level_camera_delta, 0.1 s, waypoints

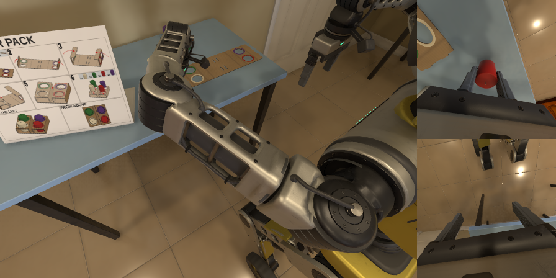R 319 383 500, 0 100 0, -81 0 -59, 110. L -120 480 535, -16 99 3, -20 0 -98, 41. Base. Camera 1336, -1 82 57, 100 2 0

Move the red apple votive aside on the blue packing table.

R500500500 L497515500501499501493
